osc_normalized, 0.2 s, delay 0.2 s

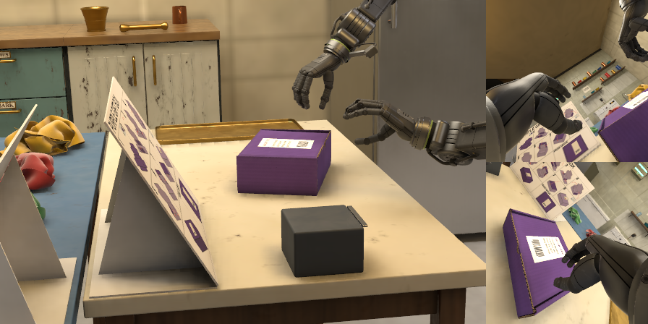R 487 -73 150, 11 9 -99, 74 66 15, 29, tips 13 18 105, 18 60 106, 3 60 106, -11 60 102, -23 62 92. L 375 130 144, 93 0 -38, -38 0 -93, 44, tips 13 -11 105, 18 -68 105, 4 -68 105, -10 -68 102, -23 -69 92. Base. Camera 214 1699 497, 23 -94 -26, -97 -23 -3

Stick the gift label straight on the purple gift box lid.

[-0.019, -0.074, 0.032, 0.000, 0.000, 0.000, 0.22, 0.000, 0.000, 0.000, 0.000, 0.000, 0.000, 0.000, 0.000, 0.000, 0.000, 0.000, 0.000, 0.000, 0.000, 0.000, -0.001, -0.003, 0.001, 0.000, 0.000, 0.000, -0.09, 0.000, 0.000, 0.000, 0.000, 0.000, 0.000, 0.000, 0.000, 0.000, 0.000, 0.000, 0.000, 0.000, 0.000, 0.000, 0.000, 0.000, 0.000]
